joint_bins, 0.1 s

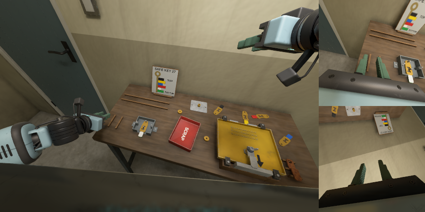R joints 85 52 -40 129 -122 89 58, 489 -218 1269, 81 22 -54, -16 97 17, 37. L joints 45 70 -62 128 11 -48 -112, 461 294 939, 78 -15 -60, -19 -98 -1, 26. Torso joints 499. Base. Camera 116 6 1421, 66 5 -75, 7 -100 0

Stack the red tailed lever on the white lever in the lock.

121 131 127 127 123 130 136 87 129 130 128 125 132 132 125 60 128 128 128 128
